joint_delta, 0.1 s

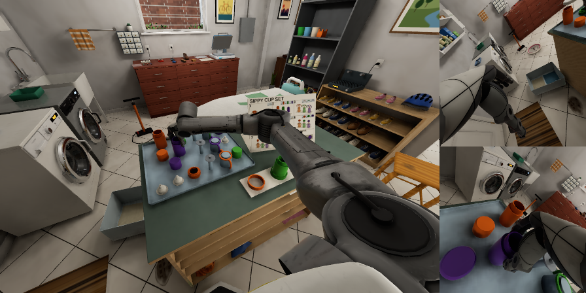R joints 70 43 -71 87 55 -55 44, 784 -117 83, 0 -1 -100, 93 38 0, 57, tips 13 14 134, 26 88 135, 7 88 135, -11 43 70. L joints -14 72 42 134 78 -90 28, 425 525 250, 0 0 -100, -100 0 0, 104, tips 9 10 133, 25 -112 135, 6 -113 135, -11 -113 131. Torso joints 729. Base. Head -27 40. Camera 131 -37 577, 68 -35 -65, -45 -89 0

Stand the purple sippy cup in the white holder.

R500500500500500500500484t501521497i499489499m500490498r500500497
